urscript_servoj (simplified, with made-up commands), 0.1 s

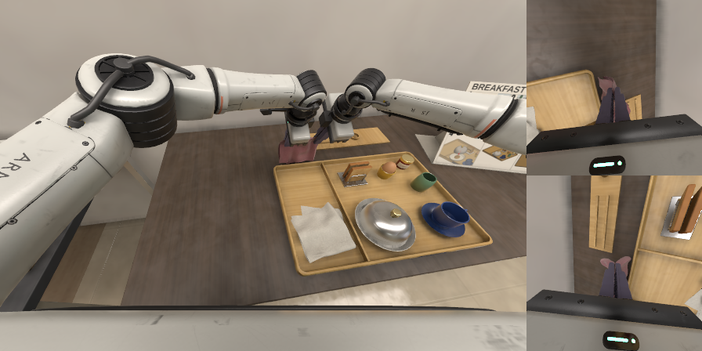R joints 87 39 -93 85 -108 64 133, 635 -193 949, 43 9 -90, -89 -11 -44, 3. L joints 96 -13 -111 52 -97 67 166, 620 -86 951, 44 2 -90, 89 12 44, 5. Torso joints 398. Base. Head 0 52. Camera 146 0 1360, 62 0 -78, 0 -100 0
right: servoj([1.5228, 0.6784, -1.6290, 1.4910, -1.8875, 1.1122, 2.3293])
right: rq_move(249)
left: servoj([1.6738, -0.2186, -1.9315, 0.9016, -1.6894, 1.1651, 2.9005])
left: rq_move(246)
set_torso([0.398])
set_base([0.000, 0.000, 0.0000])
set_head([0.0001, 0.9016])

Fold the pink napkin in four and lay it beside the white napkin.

right: servoj([1.5232, 0.6788, -1.6285, 1.4915, -1.8866, 1.1124, 2.3292])
right: rq_move(255)
left: servoj([1.6742, -0.2184, -1.9316, 0.9028, -1.6895, 1.1654, 2.9013])
left: rq_move(252)
set_base([0.000, 0.000, -0.0002])
set_head([0.0027, 0.9007])
